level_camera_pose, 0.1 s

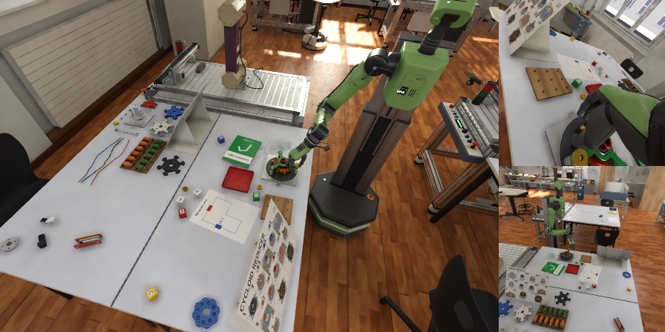R 275 948 864, 0 100 0, -93 0 -37, 36, tips 15 22 124, 23 72 125, 7 72 126, -10 40 66. Base. Camera 1789, 2 74 67, 100 -3 0
R569737466500600500407500463036t500500500i500500500m500500500r500500500 B500500500

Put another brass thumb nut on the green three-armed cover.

R569737466500600500407500463035t499499500i500500501 B504500495
